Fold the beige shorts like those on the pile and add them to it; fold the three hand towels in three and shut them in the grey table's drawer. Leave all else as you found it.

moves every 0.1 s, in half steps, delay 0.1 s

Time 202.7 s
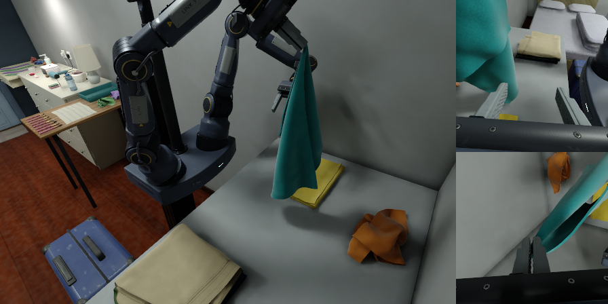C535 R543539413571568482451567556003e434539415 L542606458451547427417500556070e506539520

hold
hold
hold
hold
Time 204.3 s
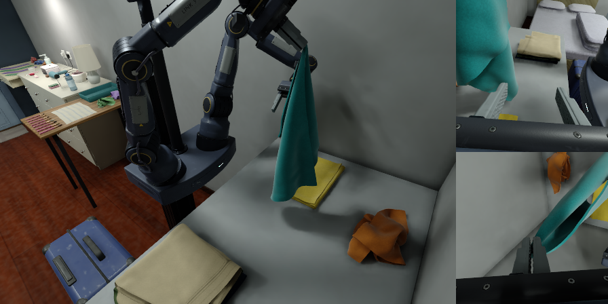C535 R543539413571568482451567556003e434539415 L542606458451547427417500556070e506539520

hold
hold
hold
hold
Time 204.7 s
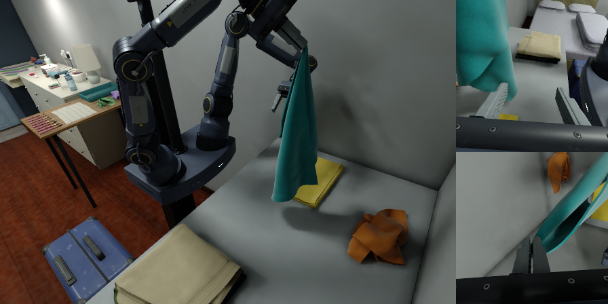C535 R543539413571568482451567556003e434539415 L542606458451547427417500556070e506539520

hold
hold
R493498500494494502500
R491498502490488503500
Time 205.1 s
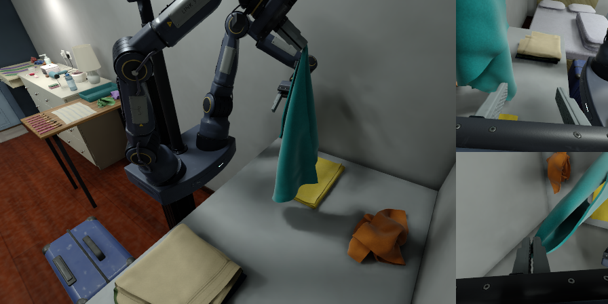C535 R543539413571568482451567556003e434539415 L542606458451547427417500556070e506539520

R488496501486486505500
R486496501486486505500
R487496502485484506500
R486498501485484506500
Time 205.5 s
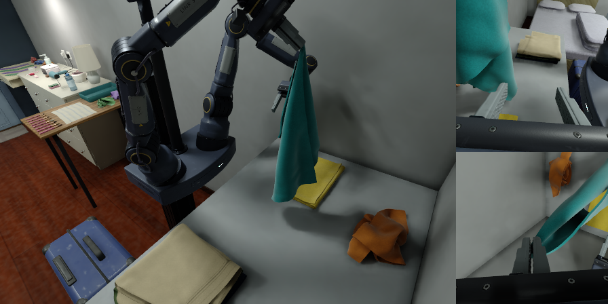C535 R541539413571568482444570545003e433539415 L542606458451547427417500556070e506539520

R487498500484482505500
R487498500482482506500
R486496501483482508500
R487496502483480508500
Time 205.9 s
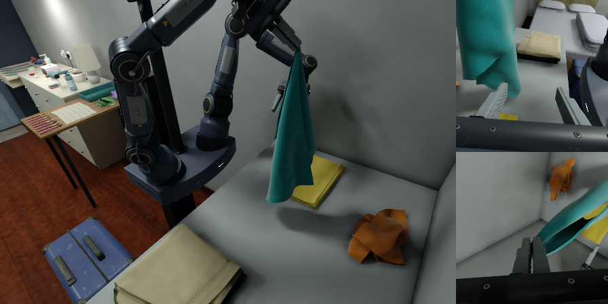C535 R539538413570570483435571527003e432539415 L542606458451547427417500556070e506539520

R486496501480480507500
R484498499480480507500
R484498499480480507500
R484496499479478508500e503502490
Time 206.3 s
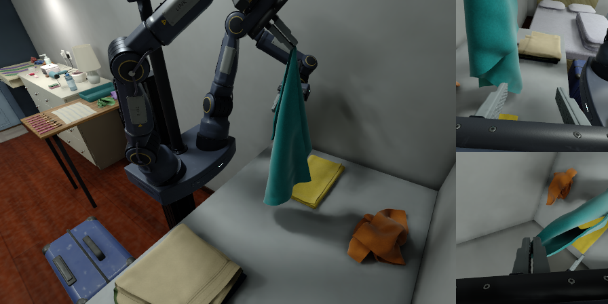C535 R537538413568571483429570506003e432539414 L542606458451547427417500556070e506539520

R486496501479478508500
R486498501479478508500
R484498502479478508500
R483496500477476510500
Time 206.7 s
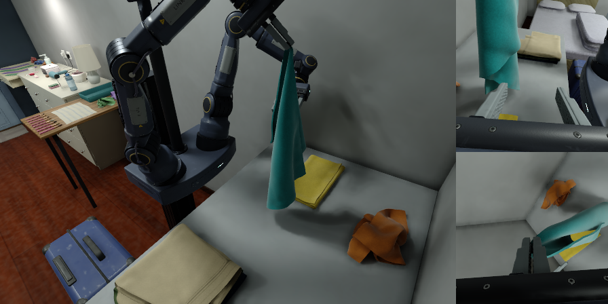C535 R535538413567573483425565487003e432539413 L542606458451547427417500556070e506539520

R484496499477476510500
R484498499477476510500
R484498499477476510500
R484496499477474510500
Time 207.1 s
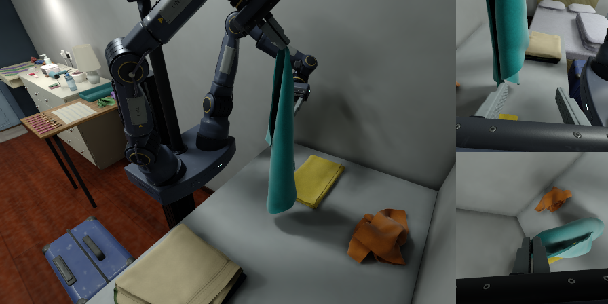C535 R532538413564575482426554460003e431539413 L542606458451547427417500556070e506539520

R484496499476474511500
R484498499474474509500
R486498501476474508500
R484498499474474509500
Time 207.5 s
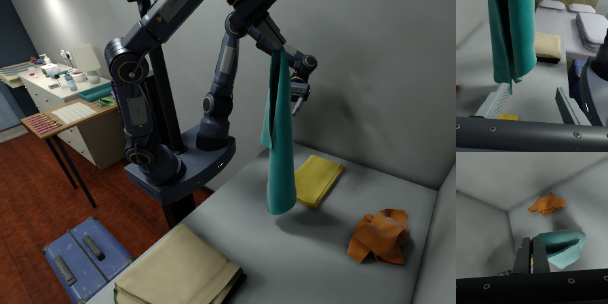C535 R529537413562576481433539438003e430539413 L542606458451547427417500556070e506539520

R484498499476474511500
R487498500476474511500
R487498500476472508500
R487498500476470505500
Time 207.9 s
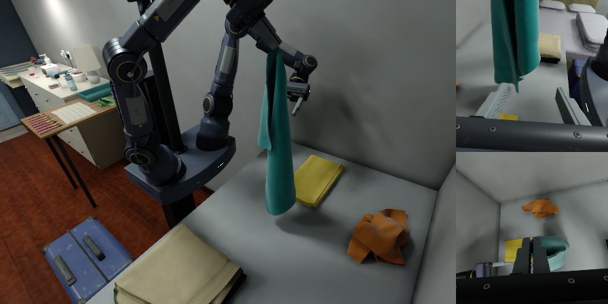C535 R527537412560577479444522420003e430539412 L542606458451547427417500556070e506539520

R487498500480468503500
R487498500481468502500
R488498501483468500500
R488496501482466499500
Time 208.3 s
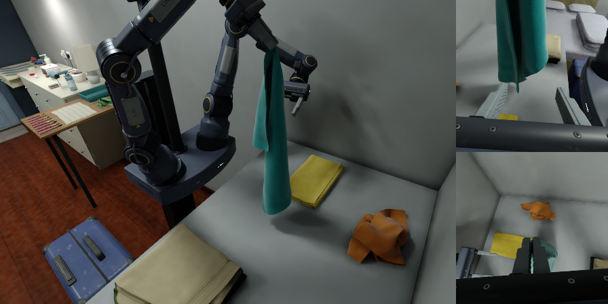C535 R525537412563575482465507407003e425539410 L542606458451547427417500556070e506539520

R487498502483466500500
R487498502483466500500
R488498501484468499500
R490498503483468498500
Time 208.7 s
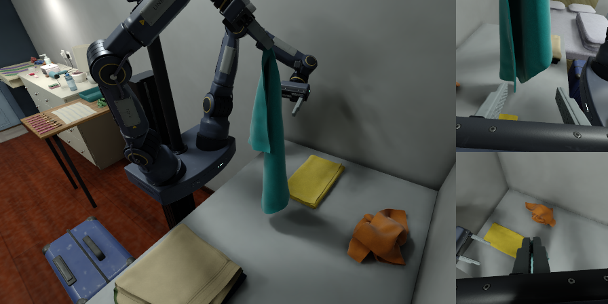C535 R523537412566574487486496401003e421539409 L542606458451547427417500556070e506539520

R490498503482468499500
R490498503483468500500
R488496501483468500500
R488498501484468499500
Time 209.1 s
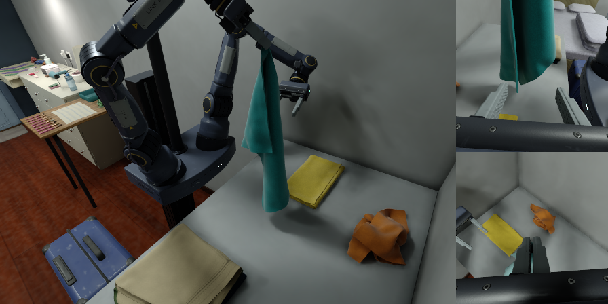C535 R522537413569572495510483402003e417539407 L542606458451547427417500556070e506539520

R488498501484470499500
R490498503484470499500
R490498503483470500500
R491500502486472501500
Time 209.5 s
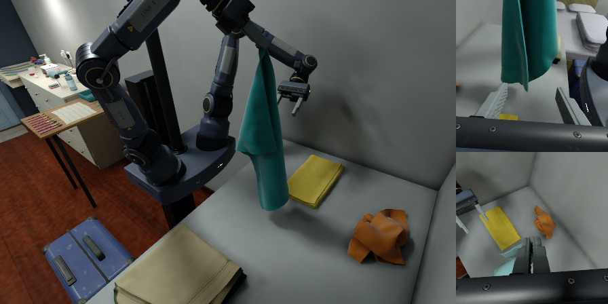C535 R520537413570572503534470411003e415540406 L542606458451547427417500556070e506539520

R491500502486472501500
R491498502484472499500
R490498503484474499500
R488500501487474500500
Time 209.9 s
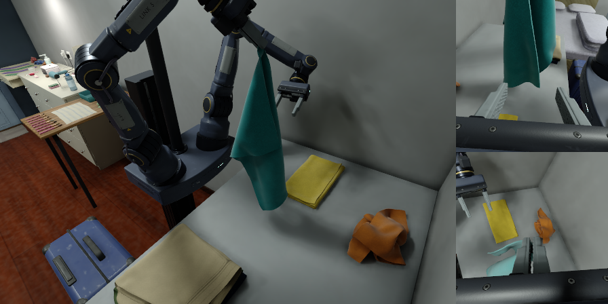C535 R519537413568573508549462422003e415540405 L542606458451547427417500556070e506539520

R490500500487474500500
R491498502487474500500
R492498503487476500500
R491500502487478500500
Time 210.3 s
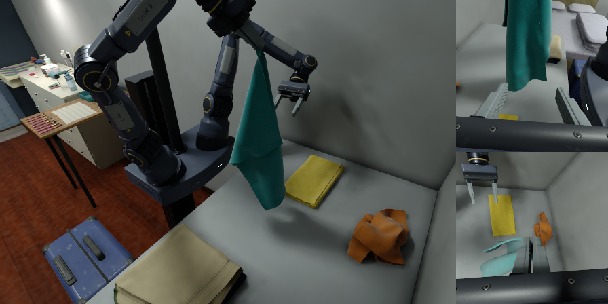C535 R517537414566574514564454439003e415540404 L542606458451547427417500556070e506539520

R493500500487478500500
R493498500488480501500
R493498500490480500500
R491500502490480500500
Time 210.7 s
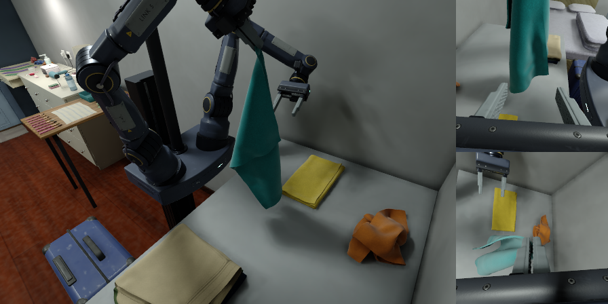C535 R516537413563575518572450452003e417541403 L542606458451547427417500556070e506539520

R491500502490482500500
R494498502490484500500
R496498501494490499500
hold
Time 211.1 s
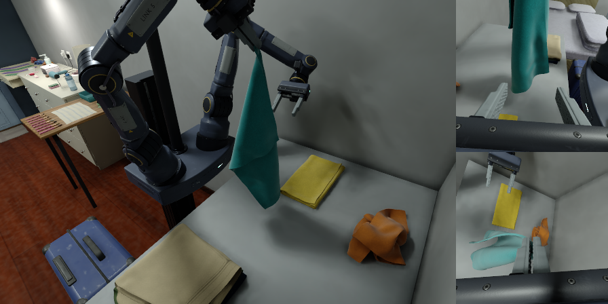C535 R515537414561577520578447466003e418541402 L542606458451547427417500556070e506539520

hold
R497498502500500500500
hold
hold
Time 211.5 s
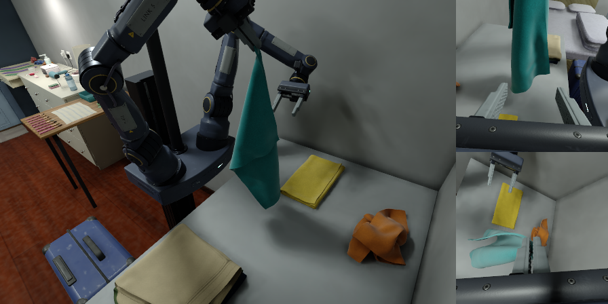C535 R515537414561577521578447468003e418541402 L542606458451547427417500556070e506539520

hold
hold
hold
hold
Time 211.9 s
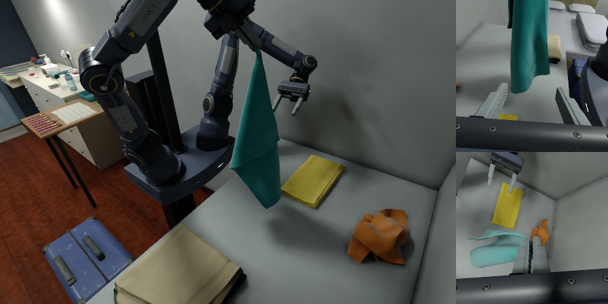C535 R515537414561577521578447468003e419541402 L542606458451547427417500556070e506539520

hold
hold
L507486472498508501495
L518474444497514502487e532510436
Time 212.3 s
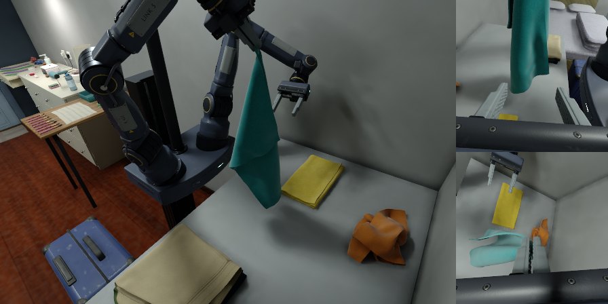C535 R515537414561577521578447468003e419541402 L542606457450547427417500556070e506539520

L525468423498520504500
L522466420497522502479
L518466421495522504500
L512470423494524505480
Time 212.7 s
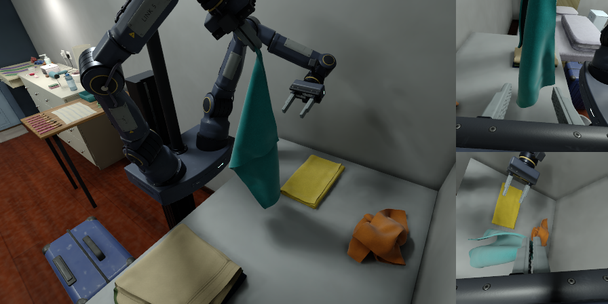C535 R515537413561577521578447468003e419541402 L547599441439545435427500568051e514543506

L504476426495526506500
L496482432495526506492e544540449
L485486441494526505500e541538464
L478490451495522504497e532532473
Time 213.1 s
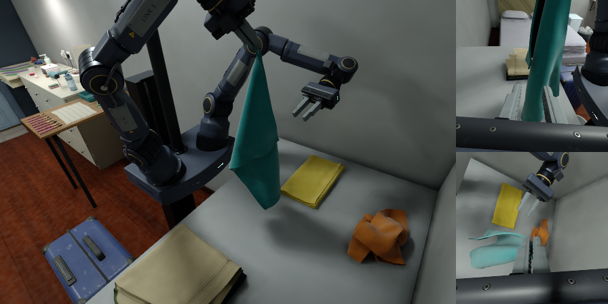C535 R515537413561577521578447468003e419541402 L548595424424539448444500583030e525552491

L471498459497514502500
R496498501 L466506465
L462512473
L463516481500498500497
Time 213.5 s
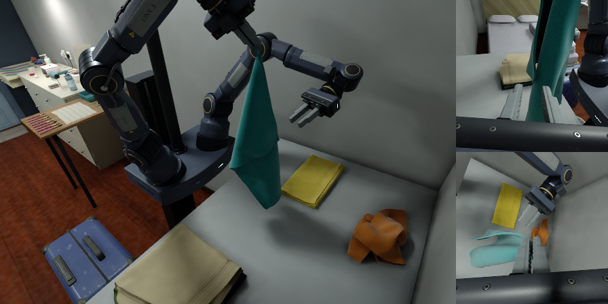C535 R515537413561577521578447468003e418541402 L541596416420538453449500586027e525554487

L463518488
L465518494
L476512498
L490504500
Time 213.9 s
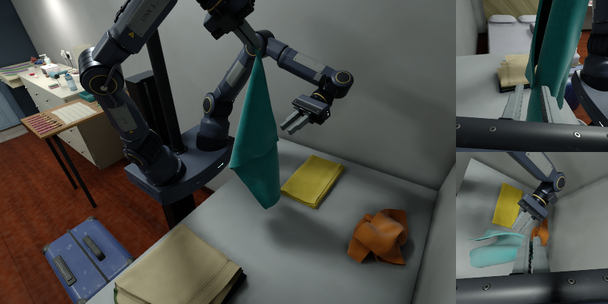C535 R515537413561577521578447468003e418541402 L535600414421538452449500586024e523552488

L498498501
hold
hold
hold
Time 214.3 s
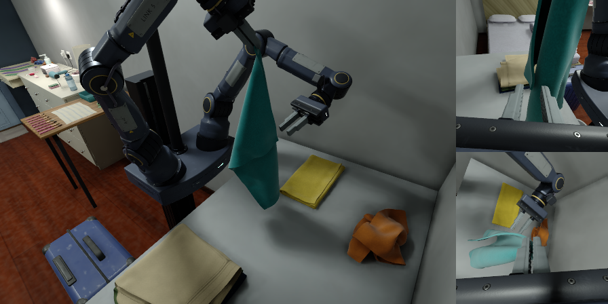C535 R515537413561577521578447468003e418541402 L535600414421538452448500586024e523552488

hold
hold
hold
hold
hold
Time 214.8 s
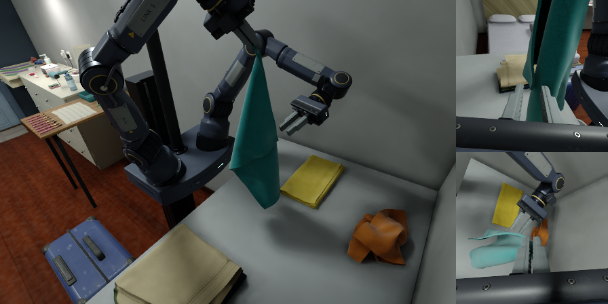C535 R515537413561577521578447468003e418541402 L535599414421538452448500586024e523552488

hold
hold
L497496500
L494488495
L488476491
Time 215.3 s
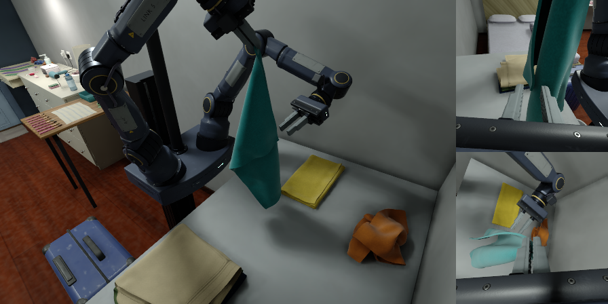C535 R515537413561577521578447468003e418541402 L534599414421538452449500586024e522551488

L486466488
L484460485
L484458482
L484460482
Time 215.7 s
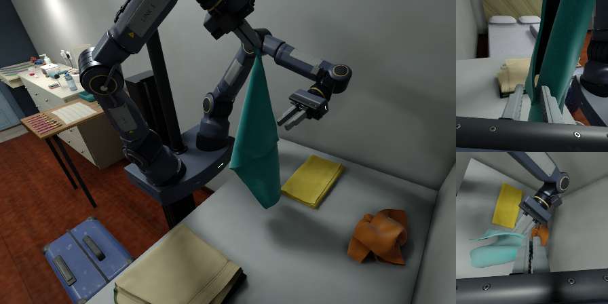C535 R515537413561577521578447468003e418541402 L532591410421538452448500586024e520550488

L485464486
L487470490
L491482494
hold
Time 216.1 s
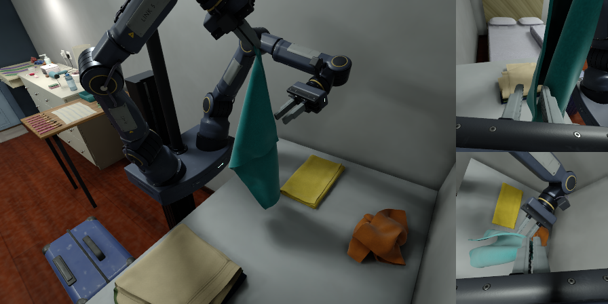C535 R515537413561577521578447468003e418541402 L529585408421538452449500586024e519549488

hold
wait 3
L500498503
hold
hold
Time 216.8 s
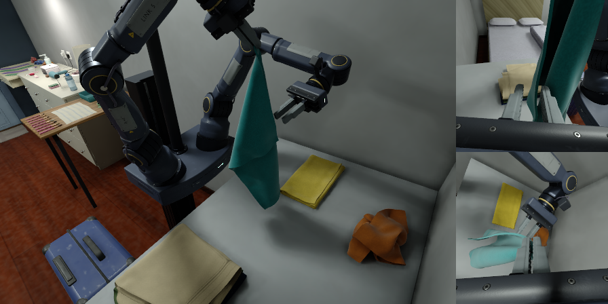C535 R515537413561577521578447468003e418541402 L529585408421538452449500586024e519549488

hold
L493502498
L487506492
L481506492
L480508490
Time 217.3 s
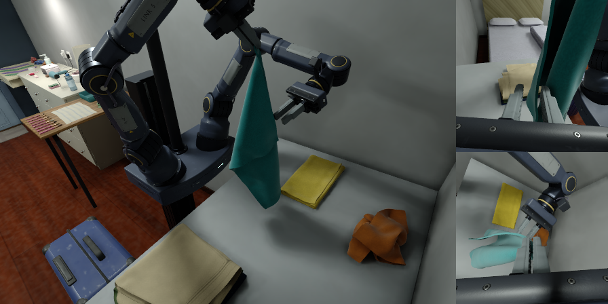C535 R515537413561577521578447468003e418541402 L528586407421538452448500586024e519549488

L479510488e492498489
L477512490e490498487
L482516493
L489520498
